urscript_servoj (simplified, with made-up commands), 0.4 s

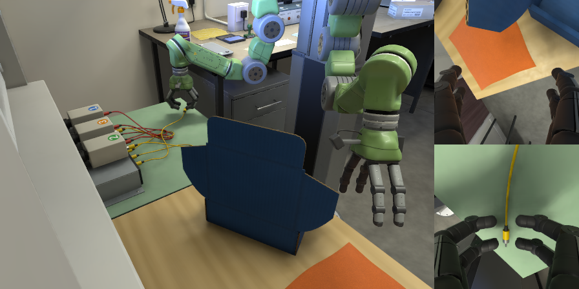R joints 25 -18 24 112 112 158 121, 345 -319 32, 1 0 -100, 82 -57 1, 23, tips 19 -20 130, 18 20 131, -18 20 131, -18 -20 131. L joints 50 -25 68 85 127 139 136, 350 519 175, 22 26 -94, -48 -81 -34, 126, tips 18 74 147, 18 -74 147, -18 -74 147, -18 74 147. Torso joints 673. Base. Camera 838 744 619, -44 -71 -55, -84 54 -2
right: servoj([0.4397, -0.3171, 0.4110, 1.9520, 1.9497, 2.7612, 2.1114])
right: rq_move(208)
right: set_thumb([0.019, -0.020, 0.130])
right: set_index([0.018, 0.020, 0.131])
right: set_middle([-0.018, 0.020, 0.131])
right: set_ring([-0.018, -0.020, 0.131])
left: servoj([0.8714, -0.4320, 1.1942, 1.4792, 2.2110, 2.4269, 2.3655])
left: rq_move(0)
left: set_thumb([0.018, 0.074, 0.147])
left: set_index([0.018, -0.074, 0.147])
left: set_middle([-0.018, -0.074, 0.147])
left: set_ring([-0.018, 0.074, 0.147])
set_torso([0.673])
set_base([0.000, 0.000, 0.0000])

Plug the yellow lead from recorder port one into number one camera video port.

right: servoj([0.4514, -0.3218, 0.3874, 1.9217, 2.0518, 2.6292, 2.2441])
left: servoj([0.8706, -0.4166, 1.1584, 1.5020, 2.2070, 2.4309, 2.3628])
set_torso([0.677])
set_base([0.000, 0.000, 0.0001])
